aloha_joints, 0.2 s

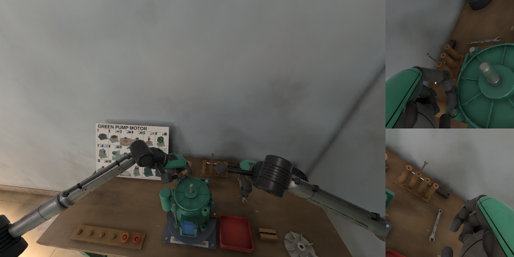R joints 43 50 -59 133 27 -93 71, 399 -124 263, 0 -1 -100, 100 -9 0, 12, tips 17 28 106, 17 66 108, 6 43 74, -10 40 66, -21 39 60. L joints 29 45 -41 115 50 -65 3, 440 103 212, 1 -1 -100, -71 70 -1, 0, tips 9 -37 106, 27 -55 108, 7 -45 69, -10 -41 63, -22 -40 56. Torso joints 376. Base. Camera 99 10 693, 82 9 -57, 11 -99 0
[0.505, 0.780, -0.723, 2.011, 0.874, -1.129, 0.060, 0.00, 0.009, -0.037, 0.106, 0.027, -0.055, 0.108, 0.007, -0.045, 0.069, -0.010, -0.041, 0.063, -0.022, -0.040, 0.056, 0.758, 0.868, -1.030, 2.323, 0.466, -1.621, 1.248, 0.13, 0.017, 0.028, 0.106, 0.017, 0.066, 0.108, 0.006, 0.043, 0.074, -0.010, 0.040, 0.066, -0.021, 0.039, 0.060, 0.376, 0.000, 0.000, 0.000]

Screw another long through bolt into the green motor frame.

[0.505, 0.779, -0.725, 2.015, 0.877, -1.131, 0.060, 0.02, 0.013, -0.034, 0.106, 0.024, -0.060, 0.109, 0.007, -0.045, 0.068, -0.010, -0.041, 0.063, -0.022, -0.040, 0.056, 0.757, 0.870, -1.029, 2.326, 0.466, -1.620, 1.249, 0.13, 0.016, 0.028, 0.106, 0.017, 0.066, 0.108, 0.006, 0.043, 0.074, -0.010, 0.040, 0.066, -0.021, 0.039, 0.060, 0.376, 0.000, 0.000, 0.000]
